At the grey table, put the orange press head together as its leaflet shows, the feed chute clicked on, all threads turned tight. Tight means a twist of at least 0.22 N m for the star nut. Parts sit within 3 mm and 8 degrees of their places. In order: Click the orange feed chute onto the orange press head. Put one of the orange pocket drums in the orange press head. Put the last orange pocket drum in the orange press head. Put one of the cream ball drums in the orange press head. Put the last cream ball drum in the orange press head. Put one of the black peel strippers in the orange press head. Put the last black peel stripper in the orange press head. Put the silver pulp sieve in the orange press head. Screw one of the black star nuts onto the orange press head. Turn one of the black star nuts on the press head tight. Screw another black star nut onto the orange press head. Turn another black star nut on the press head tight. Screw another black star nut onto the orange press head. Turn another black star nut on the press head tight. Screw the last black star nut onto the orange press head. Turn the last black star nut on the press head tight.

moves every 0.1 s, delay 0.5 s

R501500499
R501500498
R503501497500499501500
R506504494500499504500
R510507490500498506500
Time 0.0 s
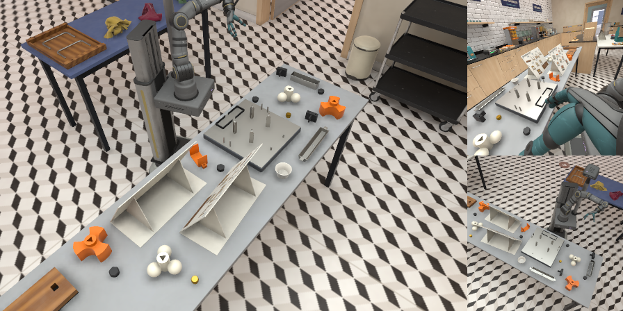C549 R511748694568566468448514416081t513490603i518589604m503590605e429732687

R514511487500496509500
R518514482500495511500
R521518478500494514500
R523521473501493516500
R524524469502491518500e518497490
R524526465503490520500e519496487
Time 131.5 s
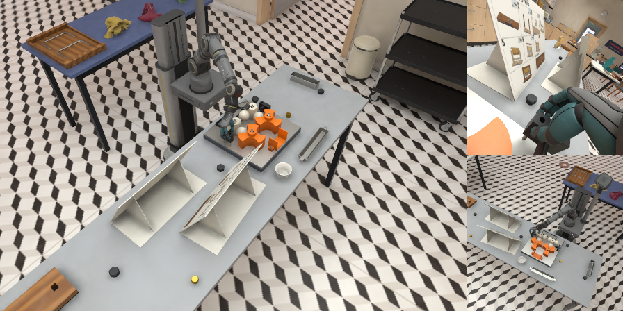C549 R499805547520597485436501423017t513523605i521552606m506552605e475738645

R500506500
R500506500
R500506500
R500506500
R500506499
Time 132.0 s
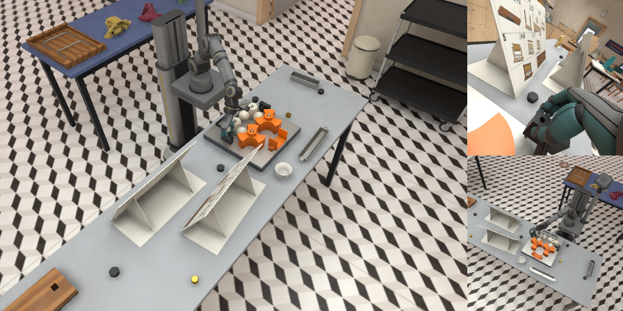C549 R499808547520597485436501423017t513523605i521552606m506552605e475739644

R500506499
R500507500
R500507500
R500506500
R500504500
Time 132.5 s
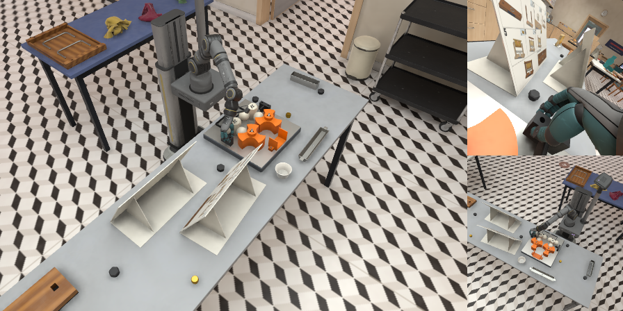C549 R499811547520597484436501423017t513523605i521552606m506552605e476740644

hold
hold
Rt502516496i498492498m499493498
Rt501505499i499497499m500498499
Rt500499500i500501500m500501500
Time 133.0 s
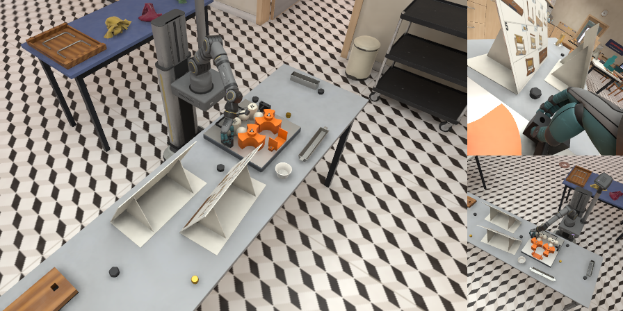C549 R499814546520597484436501423017t513523605i521552606m506552605e477740643

Rt500499500i500501500
Rt500498500i500502500m500502500
Rt500498500i500502500m500502500
Rt500495500i500507500m500506500
Rt500494500i500509500m500507500
Rt500496500m500506500
Rt500499500i499503500
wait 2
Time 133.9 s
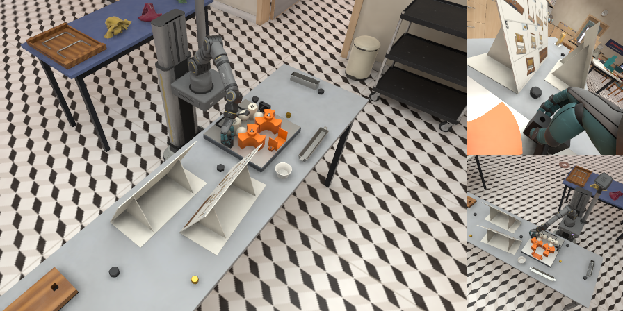C549 R499815547520597485436501423025t513519605i521556606m506556605e477740643

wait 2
R500499500
hold
R500497500t500499500i500501500m499502500
R500486500t500493500i500507500m499507500
R500472500t500488500i500512500m500513500
R502455502t500488500i500511500m500511500
R506447507
R516450519499499499500
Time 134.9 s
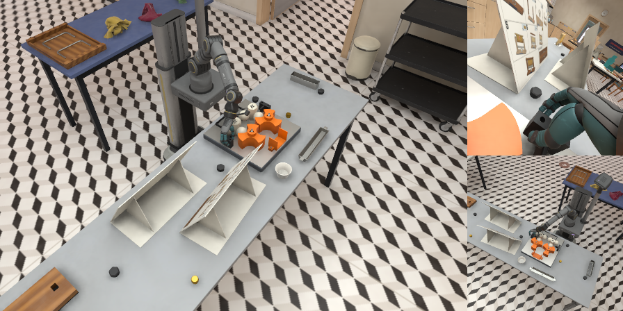C549 R499814547520597485436501423034t513516605i520563606m506562605e477740643

R525460532499499498500
R534476543499499497500
R538489548500499496500
R540498550500498496500
R541500550500498496500
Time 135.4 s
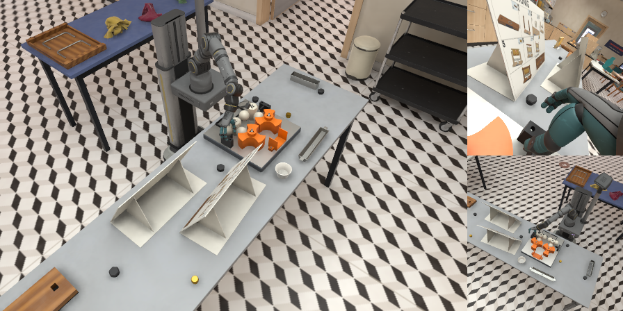C549 R501797549520597484437501423059t513503605i520575606m505575605e474736648

R541501550499498497500
R541501550500498497500
R541501551500498496500
R540501550500498496500
R540500550500498496500
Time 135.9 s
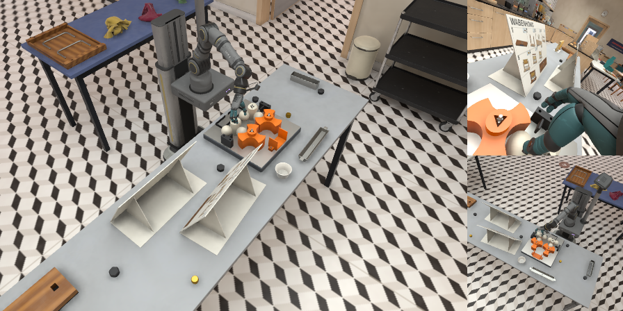C549 R515791568525595483438503421060t513502605i520575606m505575605e471731660

R540501550500498497500
R540501550500498497500
R541501550499498496500
R541500550499498496500
R541500550500498496500
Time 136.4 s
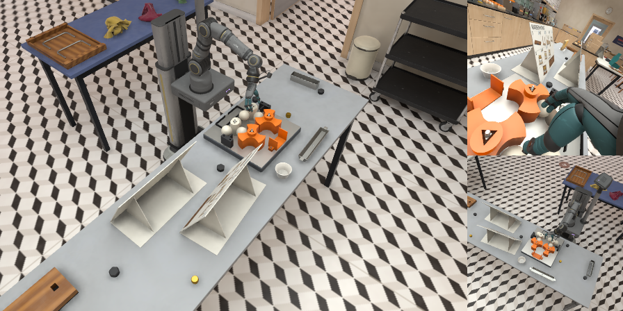C549 R533791590531593483441505420060t513502605i520575606m505575605e471729666

R540501550500498496500
R538501548500498496500
R532500540
R525500531500499497500
R515500517
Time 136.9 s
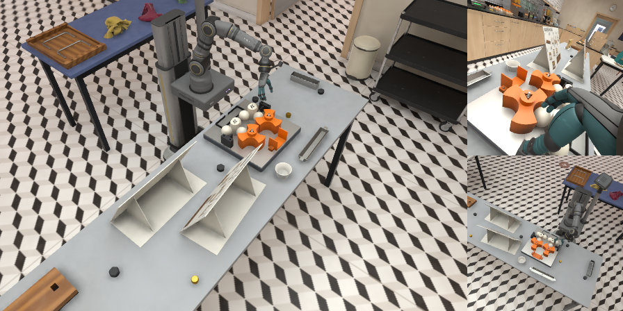C549 R551791613537591482443507418060t513502605i520575606m505575605e476730670

hold
R501500501
hold
hold
hold
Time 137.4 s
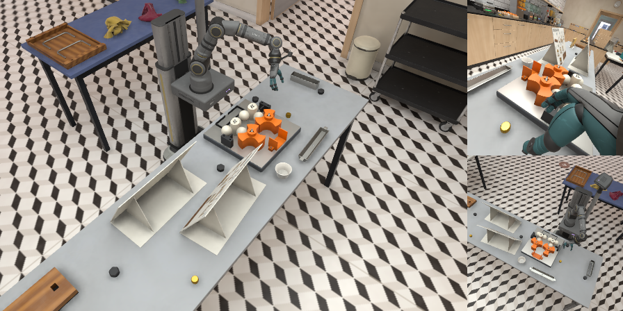C549 R566791631541589483445509417060t513502605i520575606m505575605e483733672

hold
R499500498
hold
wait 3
B500503500
B500511500
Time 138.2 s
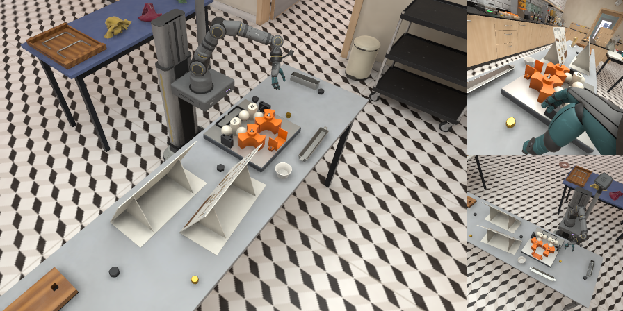C549 R567791632542589483446510417060t513502605i520575606m505575605e483733672

B500523500
B500535500
B500546500
B500555499
B500562499
B500566500
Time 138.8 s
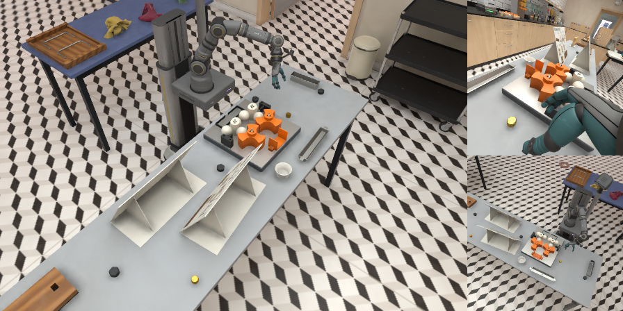C549 R569791635542589483446510417060t513502605i520575606m505575605e486733675

B500568500
B500567499
B500564499
B500559500
B500552500
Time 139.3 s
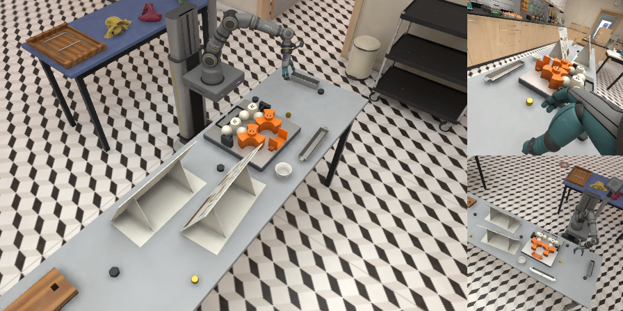C549 R589791661542589483446510417060t513502605i520575606m505575605e503733698

B500542500
B500530500
B499517500
hold
hold
